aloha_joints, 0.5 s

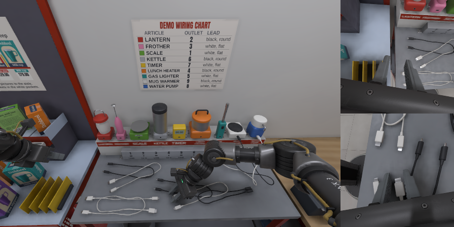R joints 67 25 -98 95 -47 0 -132, 440 -31 19, -15 55 -82, 97 26 0, 25. L joints 121 72 -123 125 -57 -13 -55, 504 406 247, 50 -13 -86, -25 -97 0, 30. Torso joints 842. Base. Head -3 36. Camera 138 -4 693, 81 -4 -59, -5 -100 0
[2.105, 1.248, -2.146, 2.178, -0.987, -0.226, -0.958, 0.27, 1.168, 0.443, -1.702, 1.666, -0.817, 0.005, -2.311, 0.23, 0.842, 0.000, 0.000, 0.000, -0.052, 0.628]

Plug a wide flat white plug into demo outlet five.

[2.104, 1.250, -2.146, 2.176, -0.985, -0.225, -0.961, 0.27, 1.173, 0.493, -1.706, 1.660, -0.816, 0.041, -2.352, 0.23, 0.842, 0.000, 0.000, 0.000, -0.052, 0.628]
